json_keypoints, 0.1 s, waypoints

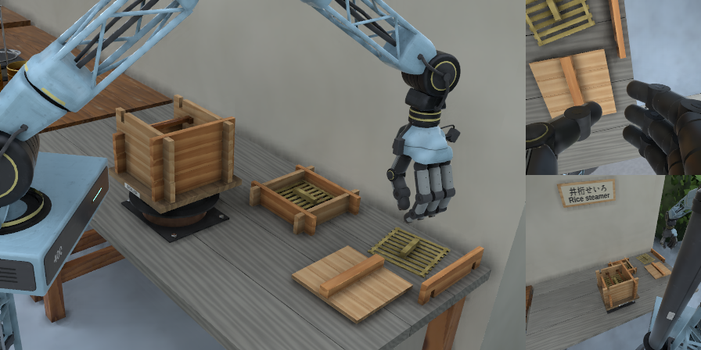R 804 230 242, 5 -9 -99, 54 -84 10, 26, tips 0 -26 176, 30 24 178, 0 24 178, -30 24 178. Base. Camera 535 -851 847, -3 89 -46, 100 7 6
{"arm": {"points": [798.8, 240.7, 361.8, 792.0, 249.2, 240.1, 816.8, 210.7, 244.7], "thumb": [0.0, -25.7, 176.0], "index": [30.3, 23.6, 178.5], "middle": [0.0, 23.6, 178.0], "ring": [-30.3, 23.7, 178.3]}, "base": [0.0, 0.0, 0.000]}

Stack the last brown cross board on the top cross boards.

{"arm": {"points": [844.0, 264.9, 319.4, 838.7, 273.6, 197.7, 865.6, 237.4, 202.4], "thumb": [0.0, -25.5, 176.0], "index": [30.3, 24.6, 178.5], "middle": [0.0, 23.1, 177.9], "ring": [-30.3, 24.1, 178.3]}, "base": [0.2, 0.0, 0.000]}
